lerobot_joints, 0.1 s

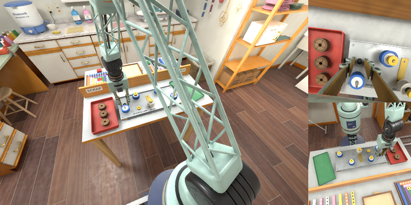R joints -18 40 117 0 23 18, 671 204 25, 0 0 -100, 0 -100 0, 40. Torso joints 143. Camera 53 184 707, 61 -22 -76, -33 -94 0
{"j1.pos": -17.6, "j2.pos": 39.8, "j3.pos": 117.4, "j4.pos": 0.1, "j5.pos": 22.9, "j6.pos": 17.7, "grip.pos": 23, "t1.pos": 143.0}

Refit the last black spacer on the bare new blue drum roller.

{"j1.pos": -17.6, "j2.pos": 39.8, "j3.pos": 117.4, "j4.pos": 0.1, "j5.pos": 23.0, "j6.pos": 17.7, "grip.pos": 7, "t1.pos": 143.0}
